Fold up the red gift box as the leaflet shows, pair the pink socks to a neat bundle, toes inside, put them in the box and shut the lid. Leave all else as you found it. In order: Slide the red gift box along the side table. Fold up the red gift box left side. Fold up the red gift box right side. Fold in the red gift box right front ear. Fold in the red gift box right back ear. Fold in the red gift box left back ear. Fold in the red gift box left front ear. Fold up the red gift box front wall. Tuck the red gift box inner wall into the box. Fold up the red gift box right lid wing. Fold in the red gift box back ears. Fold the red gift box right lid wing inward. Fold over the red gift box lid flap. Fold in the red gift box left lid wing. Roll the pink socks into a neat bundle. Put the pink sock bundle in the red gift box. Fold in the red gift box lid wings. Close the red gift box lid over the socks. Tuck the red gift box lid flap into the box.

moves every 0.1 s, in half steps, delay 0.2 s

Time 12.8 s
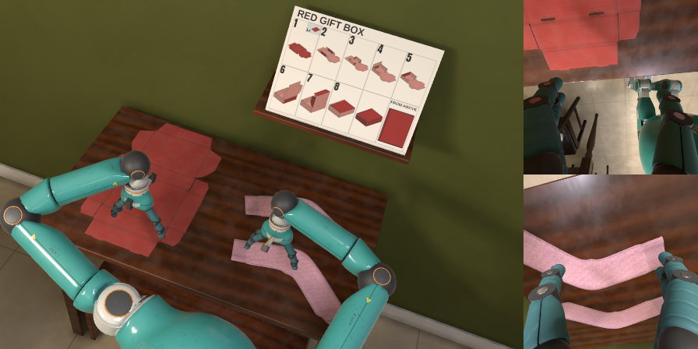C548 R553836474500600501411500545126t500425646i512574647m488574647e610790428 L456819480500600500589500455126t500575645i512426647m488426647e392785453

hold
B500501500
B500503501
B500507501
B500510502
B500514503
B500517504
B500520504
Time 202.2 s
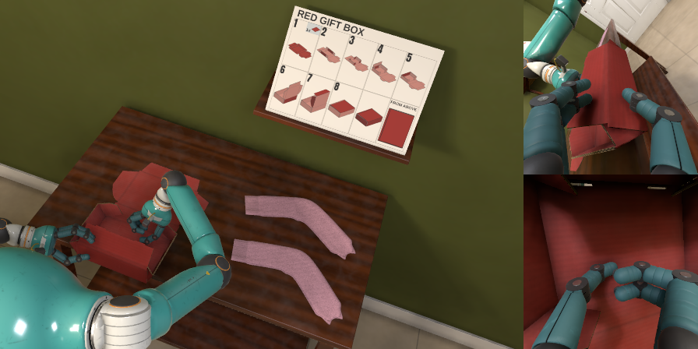C548 R458857494464591478412474540000t500501644i512511608m488512608e511811439 L421847474597522499480586454042t500525645i512465647m488466646e293811464

hold
Lt500505500
Lt500525500
Lt500528500
Lt500523500
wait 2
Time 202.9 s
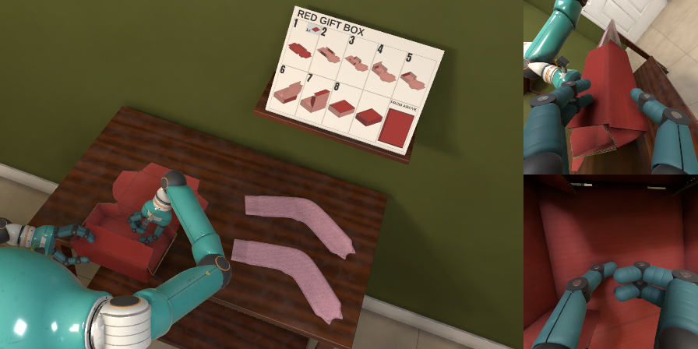C548 R458857494464591478412474540000t500501644i512511608m488512608e511811439 L421846474598522499480586454064t500547646i512465647m488467646e293811464

Rt500480509
hold
hold
R500524494 L499504504497506503500
L496504505496514505500
L494502506497522510500
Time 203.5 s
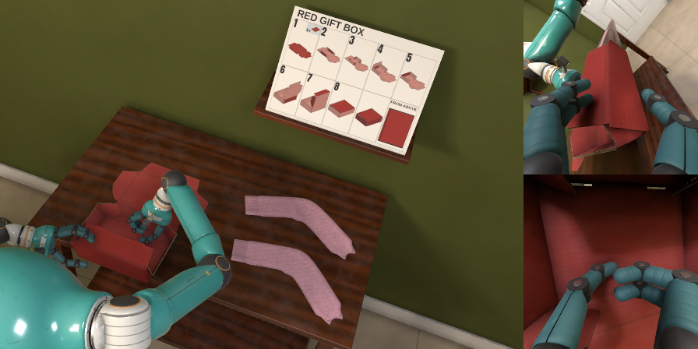C548 R458857494464591478412474540000t500501645i512511608m488512608e511811439 L421846474597522498480586454070t500553646i512465647m488467646e293811464

L491502508497526511500
L491502510495528511500
Rt500479508 L491502510494530513500
L493500510496530513500
L493500510496530513500e527472542
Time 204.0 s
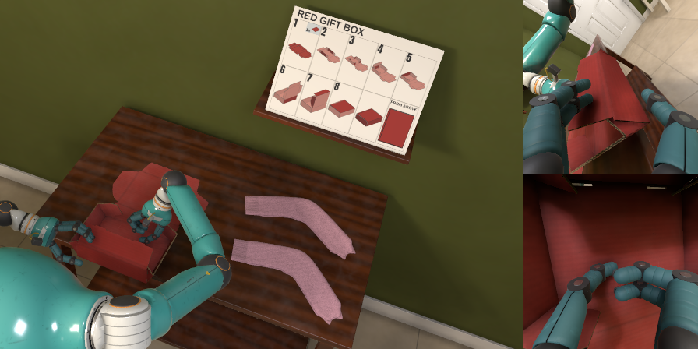C548 R458857494464591478412474540000t500501645i512511608m488512608e511811439 L420846474593529477464583458070t500553646i512465647m488467646e296805470

L493500510497528518500e529470542
L494498513500526521500e532470541
Rt500479507 L494498513500526521500e533474537
R500524494 L494496513500526521500
L494496513500526521500
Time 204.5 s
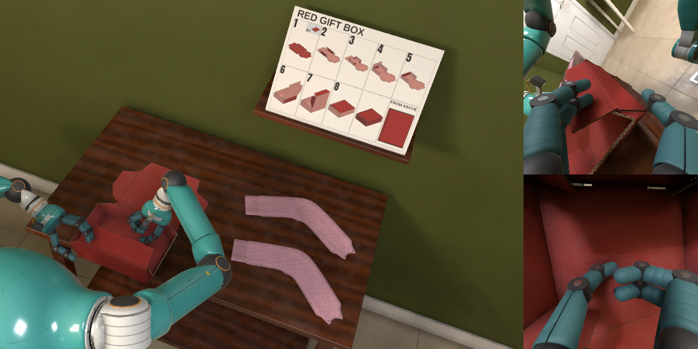C548 R458857494464591478412474540000t500501645i512511608m488512608e511811439 L418845476579541454443576470070t500553646i512465647m488467646e303798480

L496498513502524521500
Rt500480508 L497498511508520521500
L495498511515516519500
L495498511520514517500
L497498510524514518500
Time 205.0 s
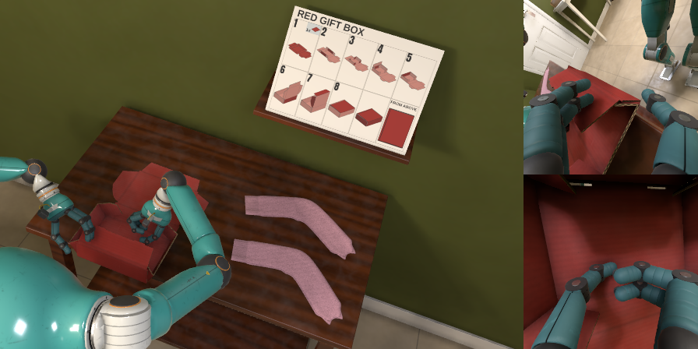C548 R458857494464591478412474540000t500500644i512511608m488512608e511811439 L416844478557558442424565490070t500553646i512465647m488468646e313791490

L499498510526514518500
Rt500481508 L499498510524514516500
L499500510522516509500e517474513
L499502510522518503500
L501504511522520496500
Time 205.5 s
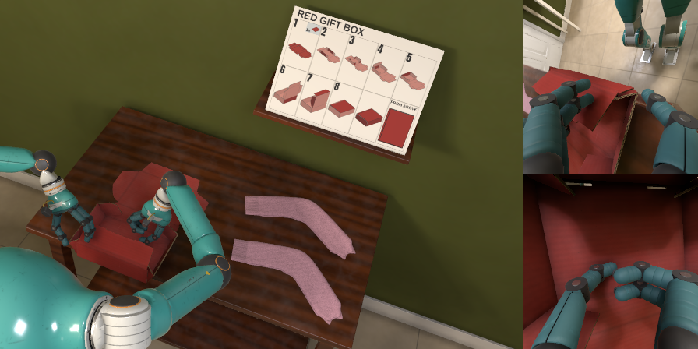C548 R458857494464591478412474540000t500500644i512511608m488512608e511811439 L415843479543575449418555512070t500553646i512465647m488468646e317785494

L501506511521522494500
L501506511516520494500
L502506509511514497500
L502504507506506500500
R502524494
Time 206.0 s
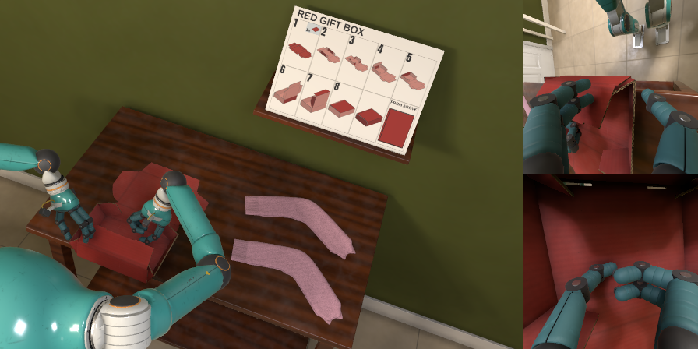C548 R458857494464591478412474540000t500500644i512511608m488512608e511811439 L416844481538581456425555536070t500553646i512465647m488468646e320783495

hold
Rt500481509
hold
hold
R500522494501502496500
R500522494508502494500
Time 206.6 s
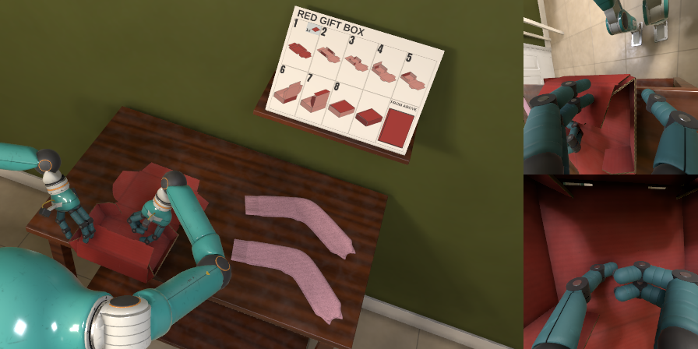C548 R458857494464591478412474540000t500501644i512511608m488512608e511811439 L416844481538582456425555538070t500553646i512465647m488469646e320783495

R500520492515502492500
R500518492519504491500
R500514492522506490500t500480508
R502510492522506490500
R505506491522504490500
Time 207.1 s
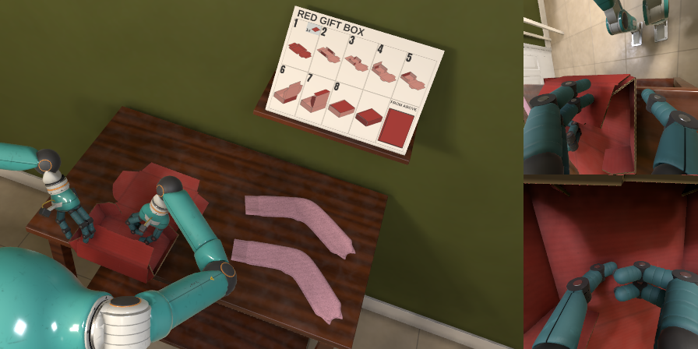C548 R457857494468594493412473538000t500500646i512511608m488512608e514812436 L416844482538582456425555538070t500553646i512465647m488468646e320783495

R507502492522504490500t500481507
R507498492522506490500
R507494492522506490500t500487504
R507490492524504490500t500491502
R506488494524504490500
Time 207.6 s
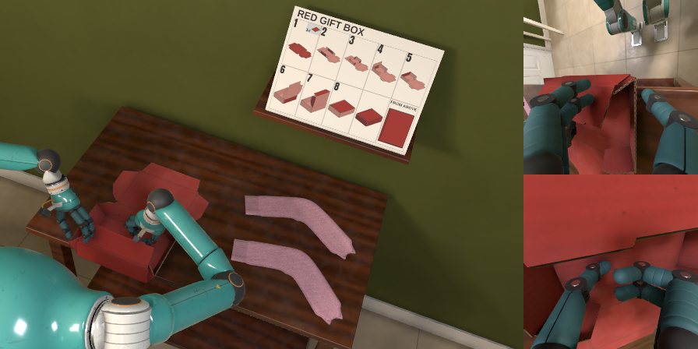C548 R458855492476596515411472536004t500490651i512511608m488512608e520813429 L416844482538582456425555538070t500553646i512465647m488468646e320783495

R504482495526504491500t500503499
R504480493523504492500t500513495
R512474489516502503500t500514495
R519466487507500511500t500512495
R525462480502500513500
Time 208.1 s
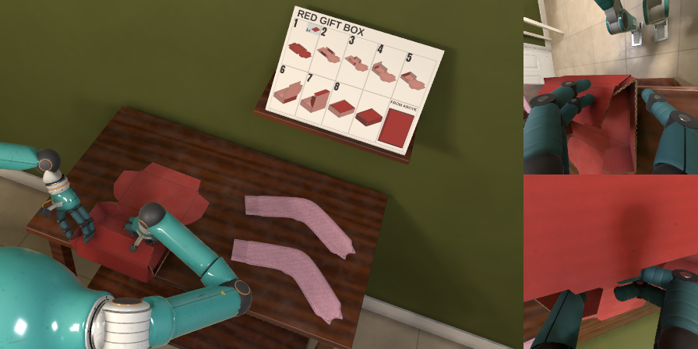C548 R460850491484592536410472533003t500491650i512511608m488512608e524813423 L416843482538582457425555538069t500553646i512465647m488469646e320783495

R530462478500498515500
R535472475499498518500
R538482470500496521500
R540492464499496523500
R541498462499496523500
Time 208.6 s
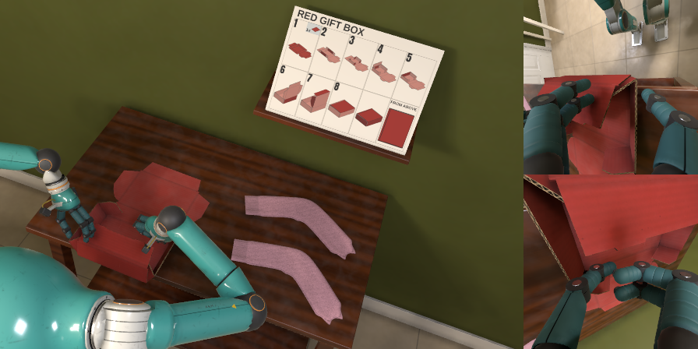C548 R468841484469587538415457531000t500499646i512511608m488512608e535808408 L416843482538582457425555538069t500553646i512465647m488469646e320783495

R537502459501496523500
R536502459501496523500
R532504457501496525500
R527510458501494525500
R521522458499494523500
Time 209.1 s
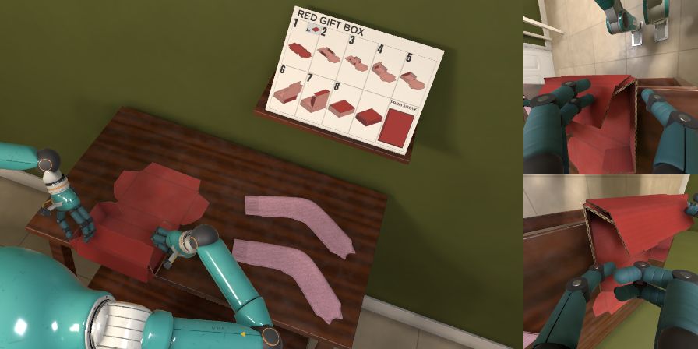C548 R477840474452579537424441528000t500499646i512511608m488512608e541805390 L416843482538582457425555538069t500553646i512465647m488469646e320783495

R516532461499494523500
R507540464501494523500
R499544470501494523500
R494540479501496519500
R493530489502496513500
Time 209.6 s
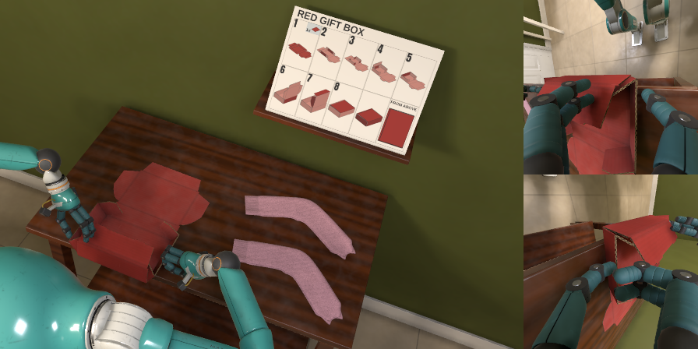C548 R480847463433566534438425523000t500499646i512511608m488512608e540807372 L416843482538582457425555538069t500553646i512465647m488469646e320783495

R495516496
R498506499499500502500
hold
hold
hold
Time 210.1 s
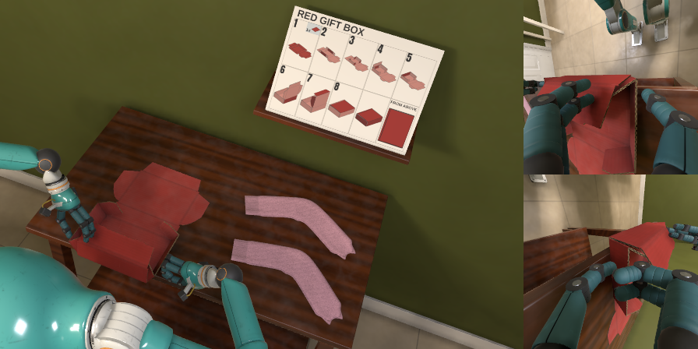C548 R479852461427560534444420521000t500499646i512511608m488512608e537813368 L416843482538582457425555538069t500553646i512465647m488469646e320783495

R500500500
hold
R500498500
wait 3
R498502501 L498506499500502500500
L499506498502504499500
R495500503 L501504496502506499500
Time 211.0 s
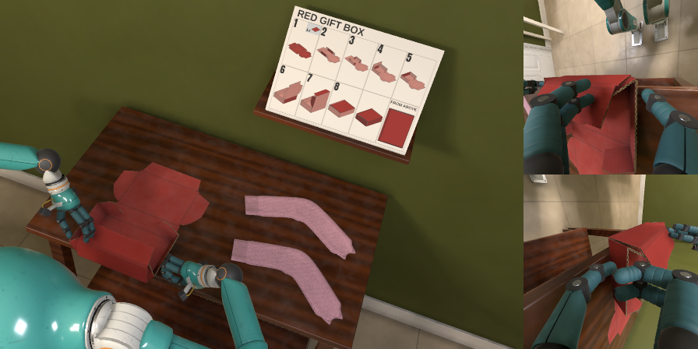C548 R479852461427560534444420521000t500499646i512511608m488512608e537813368 L416843482538582457425555538069t500553646i512465647m488469646e320783495

R493498504 L502502494503508497500
R491500503 L502504494503508497500
R491500503 L503504497503508497500
R493500502502500501500 L503502497501506496500
R493500502 L503502497501506496500
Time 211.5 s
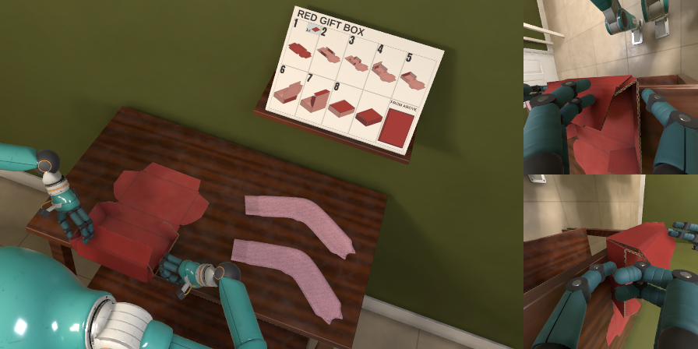C548 R477852462427560534444420521000t500499646i512511608m488512608e537813369 L416844481538581456430556543069t500553646i512465647m488470645e320783495

R491500502 L504502495503506497500
R491498503 L506500495
R491498503500502500500 L506500495502502501500
R491498502 L505500497502504501500
R491500502 L503498497
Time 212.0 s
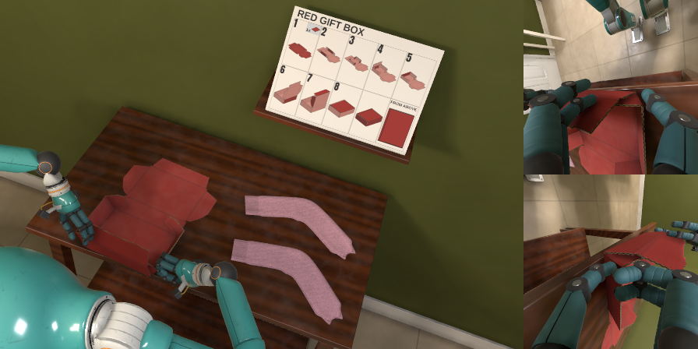C548 R475851462427559534444420521000t500499646i512511608m488512608e537814370 L417844480539581456434558548067t500553646i512465647m488473645e320784495

R493498504 L503498497
R493498504 L503500497502502501500
R491498502 L505500497
R491498502 L505498497500504500500
R493498502 L505498497
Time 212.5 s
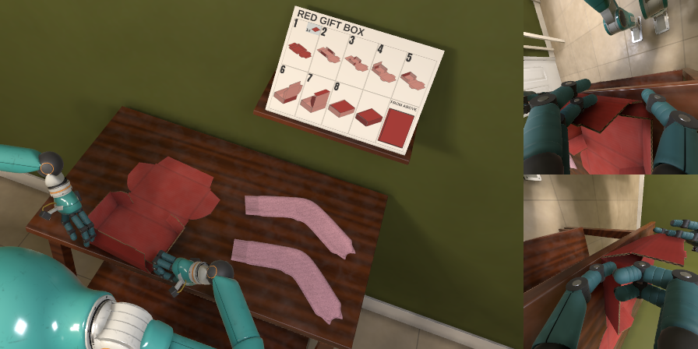C548 R473851463427559535444420521000t500499646i512511608m488512608e537815371 L418844479538582457435557550067t500553646i512465647m488473645e322784496

R493500502 L504500499502502501500
R496500501
hold
R500498500
hold
